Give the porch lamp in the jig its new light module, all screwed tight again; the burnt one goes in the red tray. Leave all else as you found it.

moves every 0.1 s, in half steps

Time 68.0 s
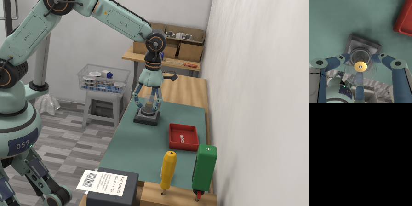C526 R507631515500600500480500402050t500466646i529519647m472514646e424539518

R503500500498388501500
R504500502498388501500
R503500503500386500500
R501500502500388500500
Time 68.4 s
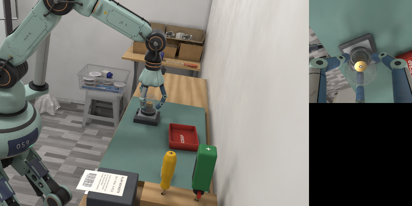C526 R508631515500600500560500420050t500466645i530518647m473515646e424540518

R501502502498390501500
R501500502498390501500i473479485m526491488
R500500503498388501500
R500500503498388501500
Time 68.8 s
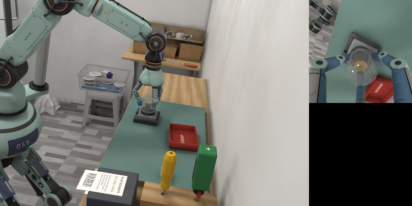C526 R508631515500600500600500491050t500465645i530517647m474515646e424540518

R500500503498390501500
R498502501498390501500
R498502501498388501500
R498500501498390501500
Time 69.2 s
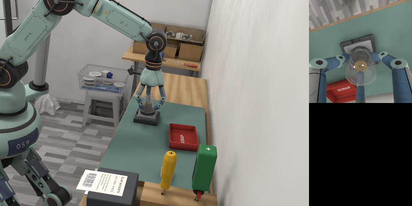C526 R508631516500600500574500567050t500465645i531517647m474515646e425540518

R498500501498388501500
R500500500500388500500
R499500498499388498500t500519494i472478485m525491489
R499500498497390500500
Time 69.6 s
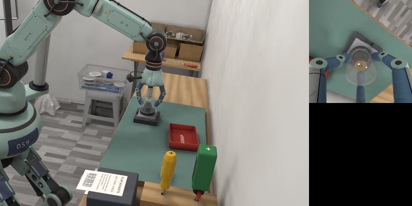C526 R508631516500600500499500600050t500466645i531517647m475515646e424540518

R499500498497390500500
R500500497498390501500
R500500497500390500500
R500502497499390498500
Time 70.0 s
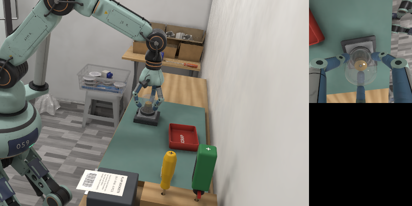C526 R508630516500600500425499566050t500465646i531517647m475515646e425540518

R500500497499398498500
R502500499499434498500
R503500497500476500500i471479485m524491490
hold
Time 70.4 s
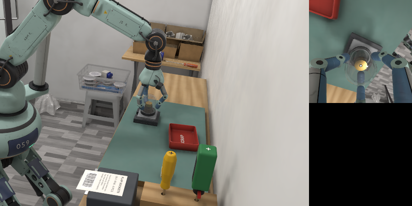C526 R507630516500600500403500523050t500465646i531517647m475516646e424540518

hold
Rt500514496i478484490m518493494
R503500497499502498500t500505499i492494498m506498498
R503502497499506498500t500499500i501500500m499500500
R502502499500516500500t500497500i502501500m498501500
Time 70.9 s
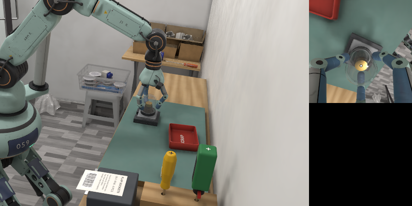C526 R508630516500600500403500525054t500464646i533518647m473517646e424540518

R500502497500554500500t500495500i504502500m496502500
R500500497502592499500t500493500i504503500m492504500
R502498499502608499500t500496501m491503500
R500500500500610500500t500499501i501501500
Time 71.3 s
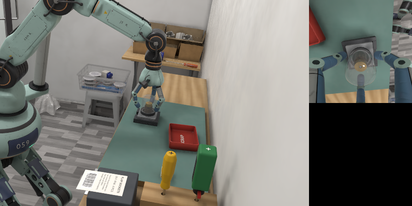C526 R508630515500600500440500580067t500458646i537520647m465521646e424540518

R501500502500610500500m498500500
R500500500502610499500
R500500500502610499500
R500500500502608499500
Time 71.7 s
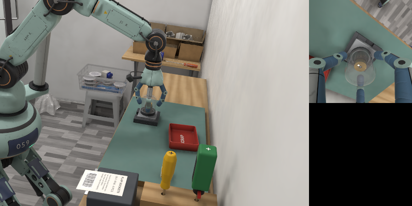C526 R508630516500600500519500598067t500459647i537520647m464521646e424539518

R500500500500610500500
R500500500501610502500i499500500
R500500500502610499500
R500500500502610499500
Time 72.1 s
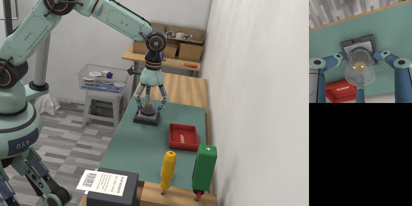C526 R508630516500600500585500553067t500459647i536520647m464521646e424540518

R500500500502610499500
R500500500502610499500
R500500500502610499500
R500500500502608499500
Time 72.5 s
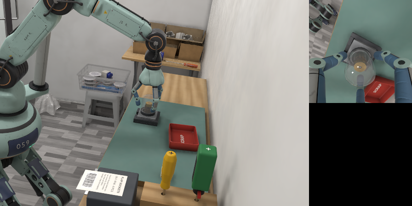C526 R508630516501600500596499472067t500459647i536520647m464521646e424539518

R500500500501610502500
R500500500501610502500
R500500500502612499500
R500500500500610497500
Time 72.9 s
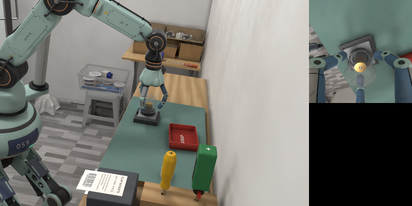C526 R508630516500600500544500410067t500459647i536520647m464521646e425540518

R500500500502610499500
R500500500502610499500
R500500500500610500500
R500500500500610500500
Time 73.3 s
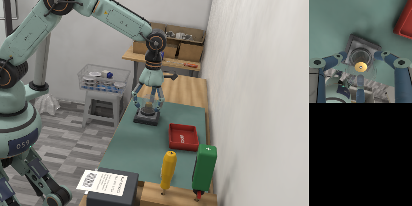C526 R508631516500600500464500407067t500459647i536520647m464521646e424540518

R500500500502610499500
R500500500502610499500
R500500500502610499500
R500500500500602500500
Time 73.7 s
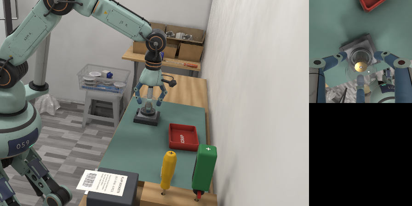C526 R508631516500600500407500463067t500459647i536520647m464521646e424540518

R500500500500564500500
hold
R500500500500504500500
hold
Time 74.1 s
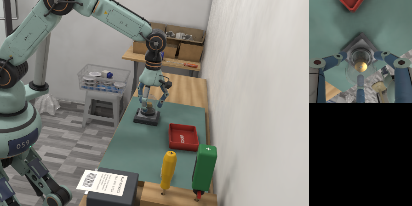C526 R508631516500600500402500482067t500459647i536520647m464521646e424540518

hold
Rt500506500i494497500m505497501
Rt500512500i489494500m510494501
Rt500512500i490494500m510494500
Rt500502499i496498499m503498499
Rt500509496i486492494m512493495
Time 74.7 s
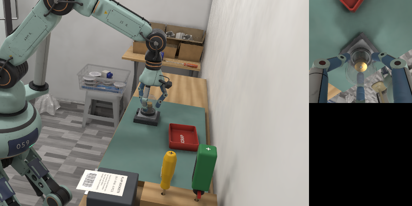C526 R508630516500600500402500482054t500466647i531518648m469517647e424540518

Rt500517493i476486489m522488490
R500500500500492500500t500521492i473484487m526486488
R500498500500456500500i474484487m525486488
R500498500500418500500
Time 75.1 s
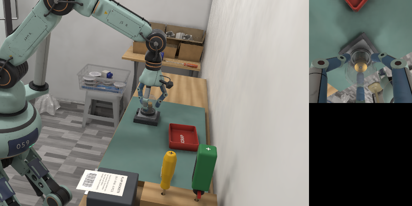C526 R508631516500600500405500468051t500467646i529518646m471516646e424540518

R500498500500400500500
R500498500498396501500i475483487
R500498500498396501500
R500498500500398500500
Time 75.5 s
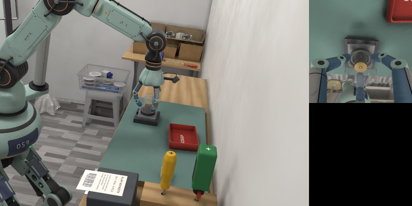C526 R508631516500600500453500412051t500467646i529518646m470516646e425540518

R500498500500394500500
R500498500498396501500
R502498499497396500500m525488489
R502498499499396498500
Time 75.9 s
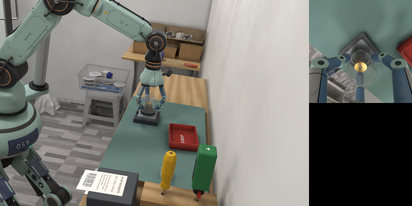C526 R508631516500600500530500404051t500467646i529517646m470516646e424540518

R502498499500396500500
R502498499498396501500
R502498499497396500500
R502498499499396498500i476482488
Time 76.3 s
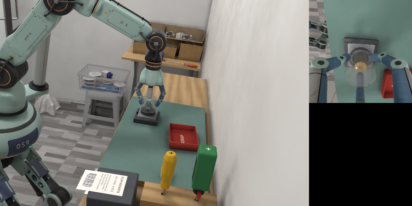C526 R508631516500600500588500453051t500467646i529517646m471516646e424540518

R502498499500396500500
R502498499498396501500
R500498500497396500500
R500498500499396498500
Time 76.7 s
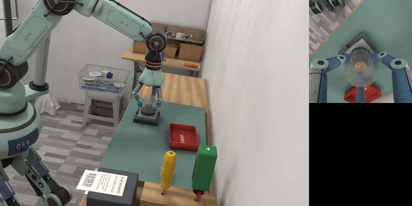C526 R508630516500600500596500530051t500467646i530517646m471516646e424540518

R500498500500396500500
R501498502498396501500
R501498502497398500500
R500498500499396498500
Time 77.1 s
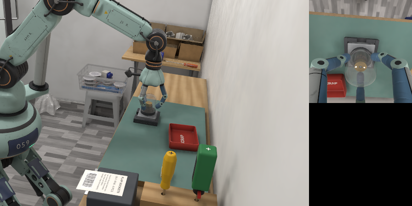C526 R508630516500600500547500588051t500467646i530516646m471516646e424540518

R500498500500396500500
R502498499500398500500
R500498500500396500500
R500498500498394501500
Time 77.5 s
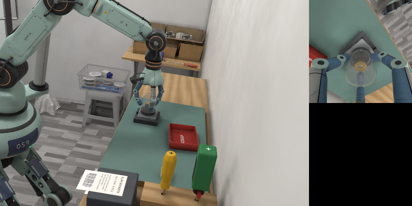C526 R508630516500600500471500596051t500467646i530517646m471517646e424540518

R500498500497396500500
R500498500499396498500
R500498500500396500500
R500498500500404500500
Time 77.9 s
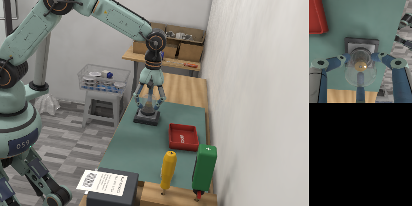C526 R508630516500600500412500547051t500467646i530517646m471517646e424539518

R500498500500440500500
R500498500500478500500
hold
hold
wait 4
